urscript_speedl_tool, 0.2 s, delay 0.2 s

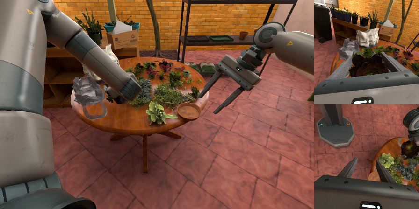R 195 346 430, -48 87 -4, -56 -28 78, 73. L -214 391 666, -44 34 83, 78 -31 54, 113. Camera 614, 0 64 77, 100 0 0

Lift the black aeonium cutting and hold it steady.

speedl(in_tool([-0.015, -0.004, 0.013, -0.24, 0.40, 0.30]), a=5) # right
rq_move(142) # right
speedl(in_tool([-0.009, 0.115, -0.039, -0.66, -0.12, 0.25]), a=5) # left
rq_move(45) # left
